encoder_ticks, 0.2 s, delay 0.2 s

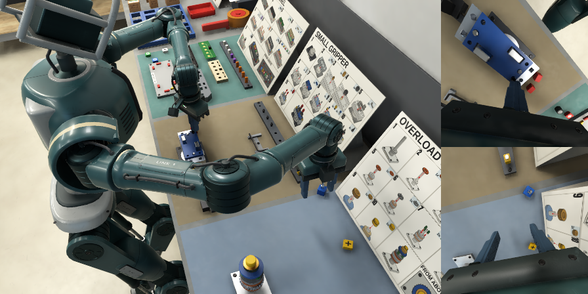R joints 98 39 -107 71 -81 80 -60, 568 -279 109, 0 -1 -100, 100 0 0, 63. L joints 87 34 -95 128 -97 89 -56, 317 98 88, 1 5 -100, -49 87 4, 0. Torso joints 411. Base. Camera 200 -889 938, 14 71 -69, 96 -26 -7
3158,2496,827,2854,1131,2962,1364,63,3033,2431,965,3505,945,3065,1412,0,411,0,0,2048

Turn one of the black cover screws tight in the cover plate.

3152,2498,842,2857,1121,2970,1367,63,3053,2409,940,3504,952,3011,790,0,410,0,-1,2047
